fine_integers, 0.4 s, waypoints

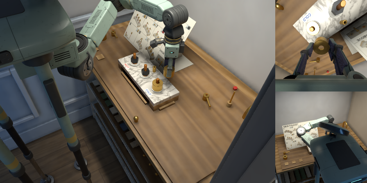R 573 -165 162, 1 -1 -100, 59 81 0, 45. Base. Camera 80 -755 838, 34 59 -73, 87 -50 0
57285,-16482,16210,9758,29758,-54,4510,0,0,0

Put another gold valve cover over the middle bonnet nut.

52319,-6755,18345,8326,30357,-17,3598,-3,-16,-2
